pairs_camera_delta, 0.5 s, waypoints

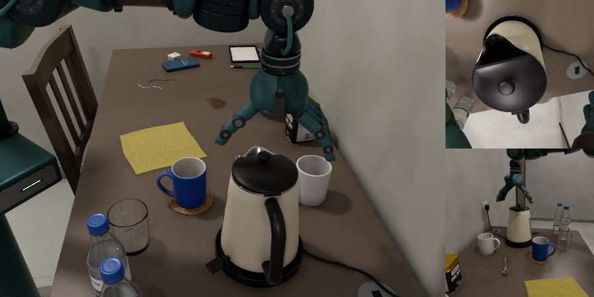R 92 -8 710, 2 80 60, 100 4 -9, 126, tips 0 -94 133, 35 91 136, 12 91 136, -12 91 136, -35 90 136. Camera 666, 0 -81 -58

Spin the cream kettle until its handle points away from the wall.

position x=-16 y=+10 z=-20 rotation rx=-1.3 ry=-10.0 rz=-5.4 thumb thumb_x=+0 thumb_y=+1 thumb_z=+0 index index_x=+0 index_y=+0 index_z=+0 middle middle_x=+0 middle_y=+1 middle_z=-1 ring ring_x=+0 ring_y=+0 ring_z=-1 little little_x=+0 little_y=+0 little_z=+0
